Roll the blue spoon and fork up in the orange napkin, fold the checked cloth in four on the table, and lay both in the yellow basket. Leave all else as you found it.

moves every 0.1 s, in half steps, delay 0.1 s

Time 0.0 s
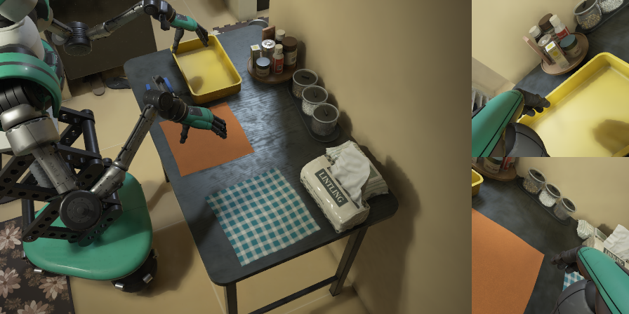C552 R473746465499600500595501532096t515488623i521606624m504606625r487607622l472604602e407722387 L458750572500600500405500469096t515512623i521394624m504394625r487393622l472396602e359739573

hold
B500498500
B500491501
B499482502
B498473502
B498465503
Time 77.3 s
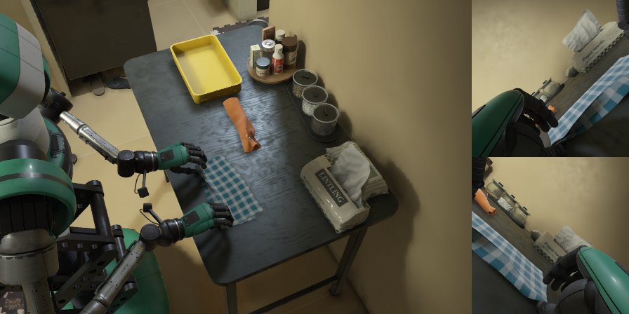C552 R486773408558579522567439543028t515525624i521569626m504567625r487570622l471570610e404734312 L467774453557579522422561486029t515475624i521432626m504431625r487431622l471430610e356743494

R497498497 L496498501i500499500l501498499
R492492493499500504500l500501500 L489494500499500504500t500502500r500499500e498496510
R487486489497500508500 L483488500497500509500e497494514
R484480486495500513500 L479480499495500513500t500501500e493492512
R486478484494502517500 L478478501494500517500e496492511
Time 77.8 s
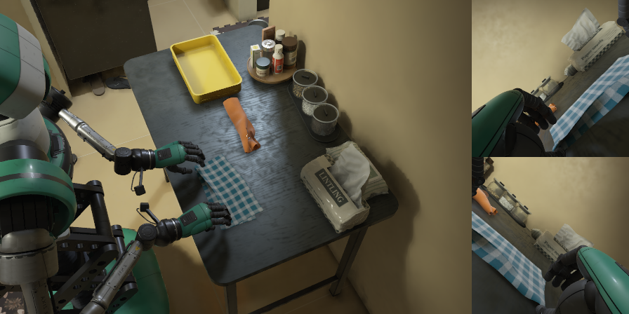C552 R483771406555581521569442544034t515522624i521571625m504571625r488571621l472574609e405732309 L465772453554581521419557485035t515478624i521429625m504428625r487428622l473426609e355742496

R493472489491502524500 L485474501489500524500e507494511
R500470494487500531500 L494472506487500531500t500499500e522496510
R504468495485498535500 L500468506485500535500e535496509
R504470495485500535500 L500470506486500533500
R501480496492500523500 L499480504492500523500
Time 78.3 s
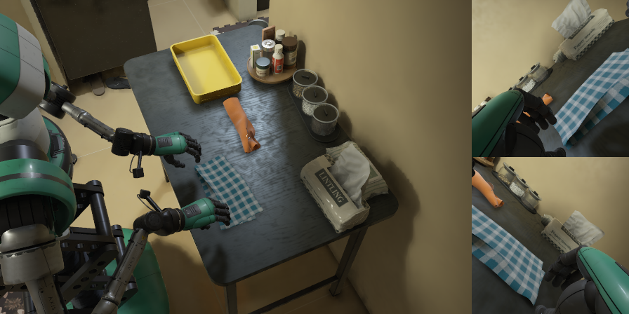C552 R482764403533594512581466548035t515522624i521571625m504571625r488571621l472574609e417724305 L461765454532594512408534481034t515478624i521429625m504428625r487428622l473426609e358741499

L500492500497500509500
R498498499499500502500
L500498500
hold
R506502502499500502500
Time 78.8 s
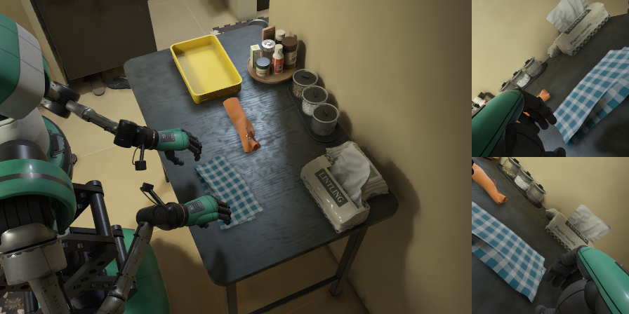C552 R481763403526596509583473549035t515522624i521571625m504571625r488571621l472574609e421722305 L461764454526596510406527480034t515478624i521429625m504428625r487428622l473426609e361740499

R521500514495502513500
R539498527489504526500
R549498535486504533500
R550498537487502536500
R546498536487502536500
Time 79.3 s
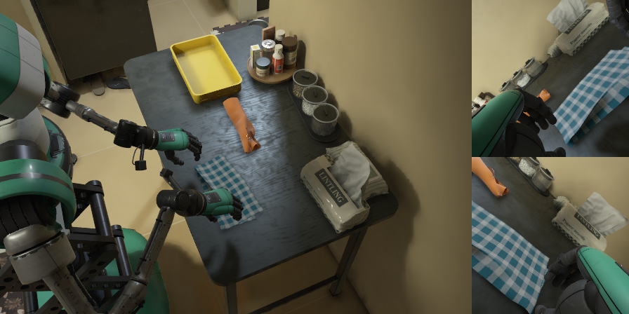C552 R489763408508600501587492548035t515522624i521571625m504571625r488571621l472574609e430727315 L461764454526596510406528480034t515478624i521429625m504428625r487428622l473426609e361740499

R547496534487502536500
R547498534485502535500
R549498535486504533500
R547504534487504531500
R543512533490502528500
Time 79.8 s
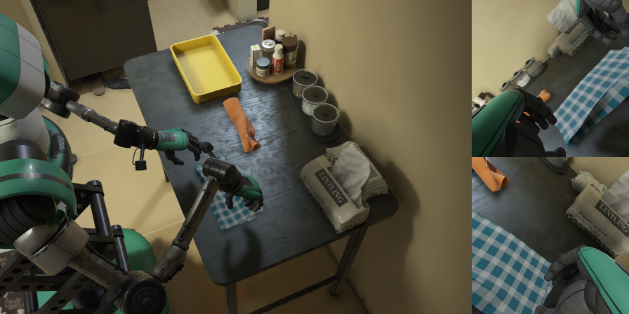C552 R500763417476596490585526545035t515522624i521571625m504571625r488571621l472574609e446729337 L461764454526596510406528480034t515478624i521429625m504428625r487428622l473426609e361740499

R535530527494502517500
R528544523
R515534512500500500500
hold
R501502498
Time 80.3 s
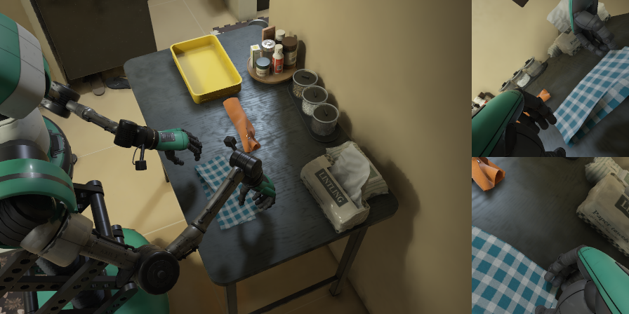C552 R507770422465592486582538544035t515522624i521571625m504571625r488571621l472574609e452727352 L461764454526596510406528480034t515478624i521429625m504428625r487428622l473426609e361740499

hold
R500502500
R500516500
R500530500
R500524500
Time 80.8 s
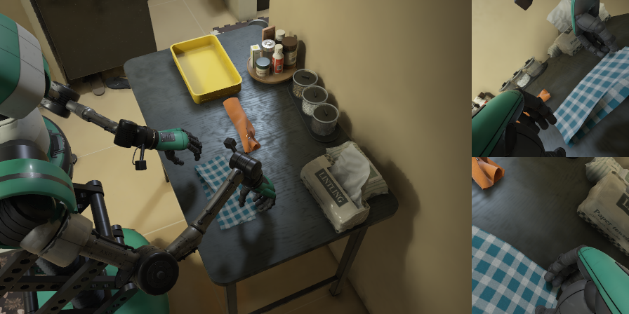C552 R507772422465593486582537543035t515522624i521571625m504571625r488571621l472574609e452727351 L461764454526596510406528480034t515478624i521429625m504428625r487428622l473426609e361740499

R500508500
hold
hold
R495502496i500501501m500501501
R491502490
R490502488m500501501
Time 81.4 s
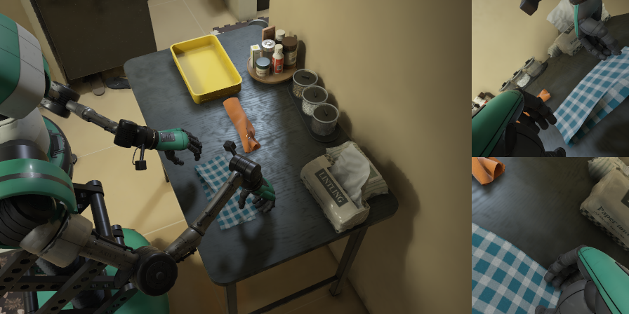C552 R507774422466593486582537544034t515522624i521571625m504571625r488571621l472574609e451728351 L461764454526596510406528480034t515478624i521429625m504428625r487428622l473426609e361740499

R489502490m500501500
R489502490
R487502489
R488502487i500501500m500501500
R490502488
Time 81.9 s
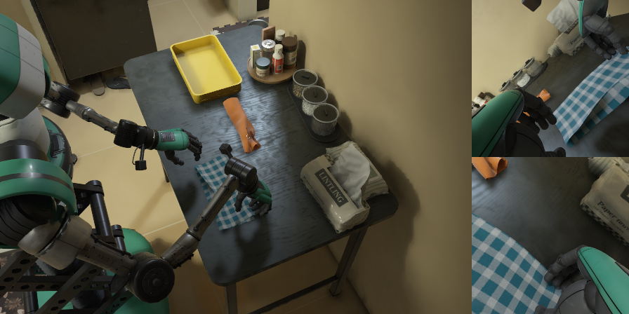C552 R504774419466593486582537544034t515522624i521571626m504571625r488571621l472574609e450729348 L461764454526596510406528480034t515478624i521429625m504428625r487428622l473426609e361740499

R491496490i500502500
R495488492
R502478490i500501500
R509466488i500499500
R514456484m500499500
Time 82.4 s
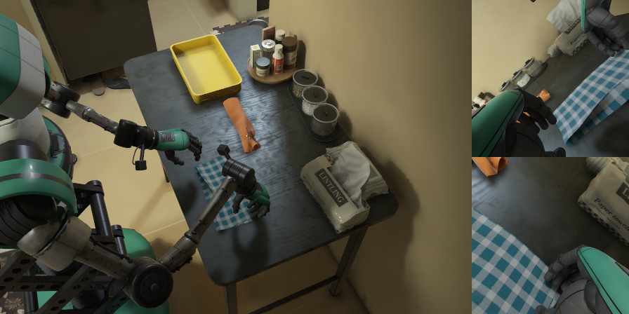C552 R503772417465593486582537543036t515522624i521573626m504572625r488571621l472574609e449729345 L461764454526596510406528480034t515478624i521429625m504428625r487428622l473426609e361740499

R519452482e517478489
R514468486
hold
hold
R500500500
R500498494501500498500 L500500500500502500500t500504500i500497500m500497500r500496500l500496500
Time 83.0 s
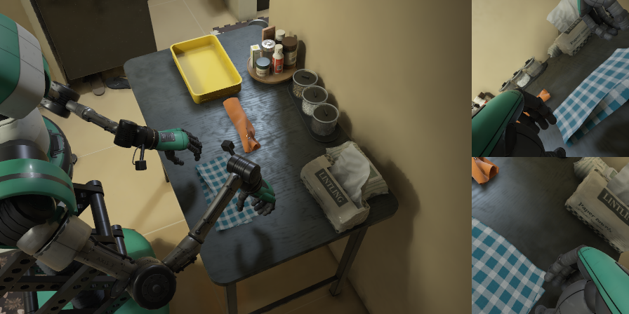C552 R506764414465593486582537543035t515522624i521571626m504571625r488571621l472574609e452725343 L461764454526596510406528480034t515478624i521429625m504428625r487428622l473426609e361740499

R502486460504496489500 L506498496501514503500t500509500i500491500m500491500r500491500l500492500
R504474425509492480500 L511496493501528504500t500513500i500488500m500488500r500488500l500490500
R506468402513490477500 L513496492501536504500i500490500
R506468400513488477500 L515496493501538504500r500495500
R509466403513488477500 L517496493501538504500l500497500
